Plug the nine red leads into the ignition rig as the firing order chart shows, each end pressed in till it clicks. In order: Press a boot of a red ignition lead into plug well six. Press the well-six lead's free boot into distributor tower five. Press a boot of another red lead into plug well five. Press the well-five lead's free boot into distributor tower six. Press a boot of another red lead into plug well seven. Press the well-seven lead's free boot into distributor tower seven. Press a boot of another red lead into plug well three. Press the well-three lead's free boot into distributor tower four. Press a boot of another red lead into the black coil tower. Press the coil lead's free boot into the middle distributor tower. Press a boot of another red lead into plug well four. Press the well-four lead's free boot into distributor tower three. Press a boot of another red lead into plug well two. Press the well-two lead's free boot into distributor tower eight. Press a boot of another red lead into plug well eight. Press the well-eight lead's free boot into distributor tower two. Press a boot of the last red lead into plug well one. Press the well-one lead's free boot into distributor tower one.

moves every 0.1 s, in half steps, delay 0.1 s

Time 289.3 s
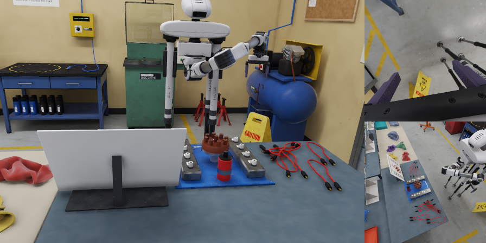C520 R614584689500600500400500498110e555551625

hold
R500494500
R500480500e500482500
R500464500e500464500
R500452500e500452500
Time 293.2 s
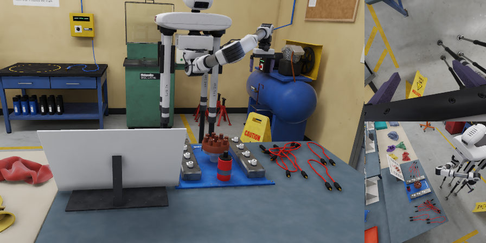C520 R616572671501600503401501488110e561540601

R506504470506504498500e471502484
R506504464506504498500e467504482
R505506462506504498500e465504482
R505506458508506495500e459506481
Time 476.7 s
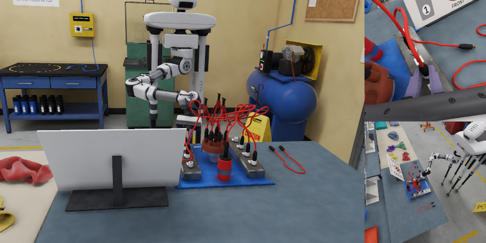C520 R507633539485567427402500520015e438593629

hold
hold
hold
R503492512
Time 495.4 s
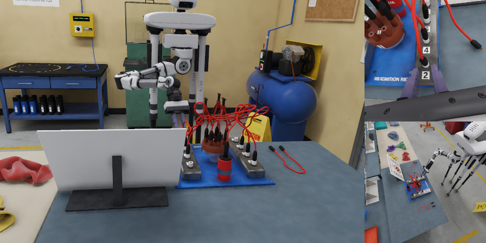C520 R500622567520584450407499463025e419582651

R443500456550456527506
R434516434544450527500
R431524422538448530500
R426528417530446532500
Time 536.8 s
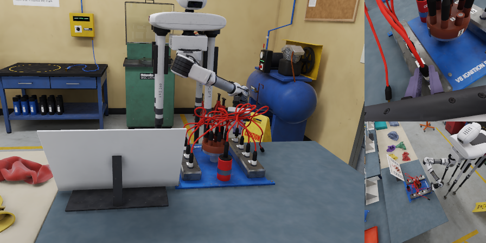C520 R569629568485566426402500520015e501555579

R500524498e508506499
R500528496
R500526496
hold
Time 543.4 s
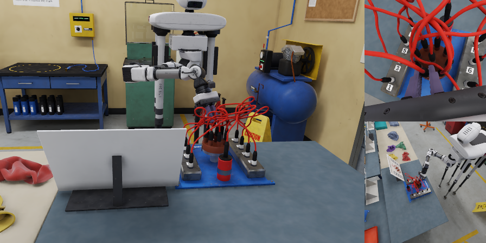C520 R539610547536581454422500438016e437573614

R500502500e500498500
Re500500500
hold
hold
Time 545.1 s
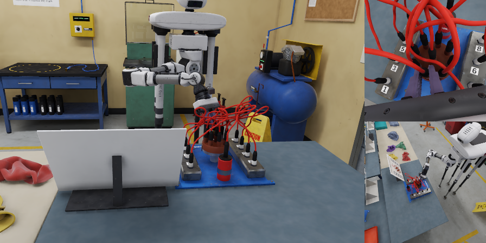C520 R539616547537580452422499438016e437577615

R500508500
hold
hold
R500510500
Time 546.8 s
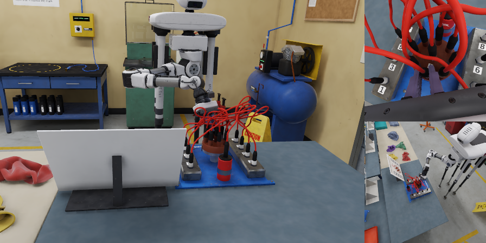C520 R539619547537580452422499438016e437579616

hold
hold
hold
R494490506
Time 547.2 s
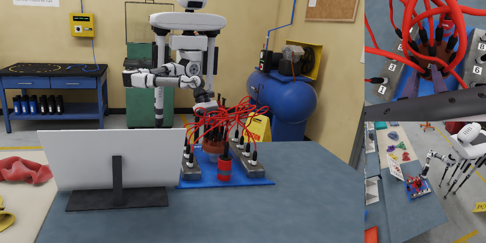C520 R539619547537580452422499438025e437579616

R485470517
R474444530504500504500
R465420540513500509500
R463404545521500515500e497404510
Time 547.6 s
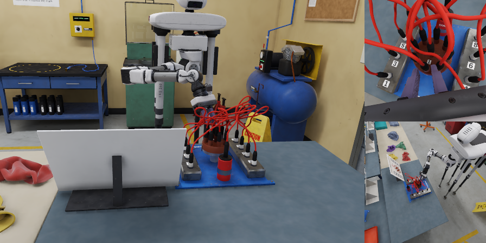C520 R536611551536581454422499438025e435575618

R465396542525500520500
R468394538527500520535
R472398534527498520500
R476410528523498517500e524424494
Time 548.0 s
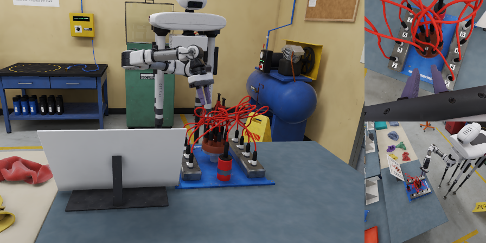C520 R529590560525592469422500438025e435556620

R481426523517500515500
R487450517513500509500
R495478508
R498496500
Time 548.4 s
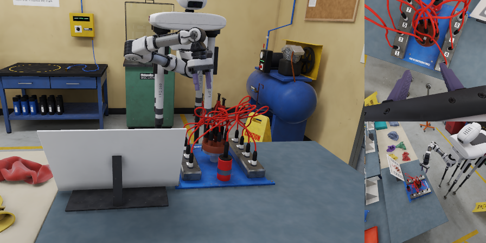C520 R525576564517596480422500437060e439544619

hold
hold
hold
hold
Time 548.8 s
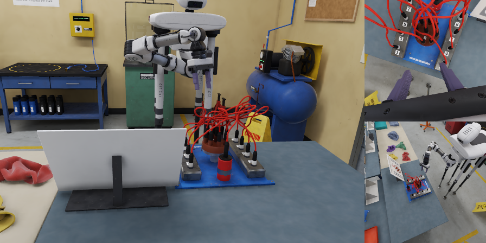C520 R525576564517597480422501437060e439544619

hold
hold
hold
hold
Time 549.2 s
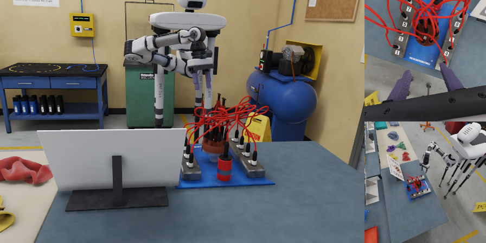C520 R525576564517597480422501437060e439544619

done
